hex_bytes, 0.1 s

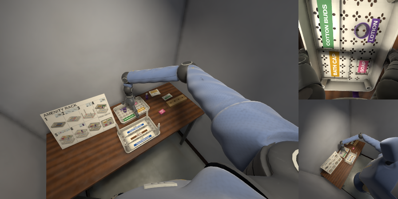R -168 855 670, -1 100 0, -57 -1 82, 152, tips 0 -115 160, 15 114 163, -15 114 163. Base. Head -15 47. Camera 873, 0 73 68, 100 0 0

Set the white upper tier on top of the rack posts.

7FE8027D3800800800000800800800800800800800800800800800800800800
